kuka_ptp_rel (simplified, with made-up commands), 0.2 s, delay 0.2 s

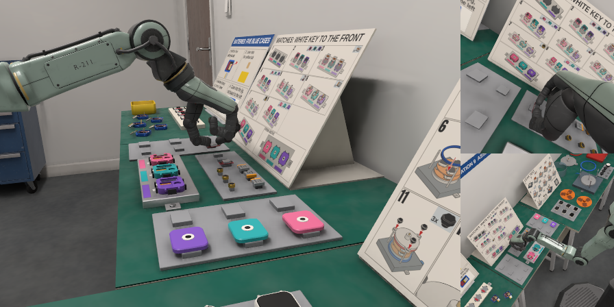R joints -31 12 95 -1 -69 12, 574 324 832, -3 10 -99, 93 36 1, 1, tips 22 40 129, 24 69 131, 8 53 80, -13 50 72. Torso joints 672. Camera 709 -461 1050, -12 95 -28, 99 12 -3

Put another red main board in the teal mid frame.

PTP_REL {A1 4.30, A2 -5.62, A3 6.43, A4 4.68, A5 -0.09, A6 -3.17}
GRIP(0.0)
SET_ring({ring_x 0.0, ring_y 0.4, ring_z -1.0})
